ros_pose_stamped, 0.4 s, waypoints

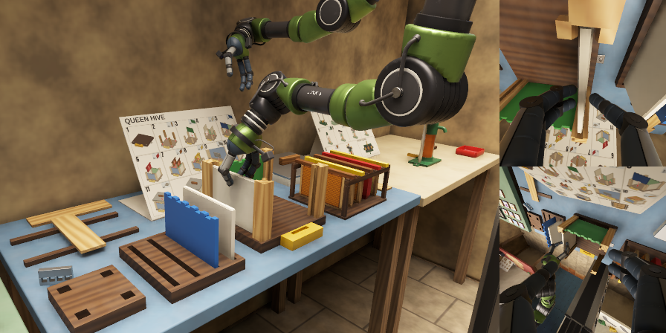R 657 -237 369, -27 50 -82, -14 -86 -48, 75, tips 0 -46 146, 12 46 147, -12 46 147. L 517 35 151, 29 -21 -93, 40 91 -8, 18, tips 0 18 145, 12 -17 146, -12 -17 147. Base. Camera 114 828 455, 40 -87 -29, -90 -43 3
right_pose: {position: {x: 0.6570, y: -0.2370, z: 0.3692}, orientation: {x: -0.954, y: 0.031, z: 0.150, w: 0.258}}
right_gripper: {position: 0.0749}
right_thumb: {thumb_x: 0.0000, thumb_y: -0.0465, thumb_z: 0.1459}
right_index: {index_x: 0.0115, index_y: 0.0455, index_z: 0.1469}
right_middle: {middle_x: -0.0115, middle_y: 0.0455, middle_z: 0.1469}
left_pose: {position: {x: 0.5169, y: 0.0352, z: 0.1507}, orientation: {x: 0.194, y: 0.964, z: -0.075, w: 0.167}}
left_gripper: {position: 0.0181}
left_thumb: {thumb_x: 0.0000, thumb_y: 0.0180, thumb_z: 0.1451}
left_index: {index_x: 0.0115, index_y: -0.0172, index_z: 0.1465}
left_middle: {middle_x: -0.0115, middle_y: -0.0173, middle_z: 0.1467}
base: {forward: 0.0000, left: 0.0000, turn_left: 0.000}

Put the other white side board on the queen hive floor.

right_pose: {position: {x: 0.6489, y: -0.1901, z: 0.3438}, orientation: {x: -0.963, y: 0.047, z: 0.140, w: 0.224}}
right_gripper: {position: 0.0448}
right_thumb: {thumb_x: 0.0000, thumb_y: -0.0294, thumb_z: 0.1460}
right_index: {index_x: 0.0115, index_y: 0.0283, index_z: 0.1470}
right_middle: {middle_x: -0.0115, middle_y: 0.0283, middle_z: 0.1470}
left_pose: {position: {x: 0.5135, y: 0.0356, z: 0.1945}, orientation: {x: 0.193, y: 0.963, z: -0.081, w: 0.172}}
left_gripper: {position: 0.0452}
left_thumb: {thumb_x: 0.0000, thumb_y: 0.0354, thumb_z: 0.1452}
left_index: {index_x: 0.0115, index_y: -0.0343, index_z: 0.1465}
left_middle: {middle_x: -0.0115, middle_y: -0.0343, middle_z: 0.1467}
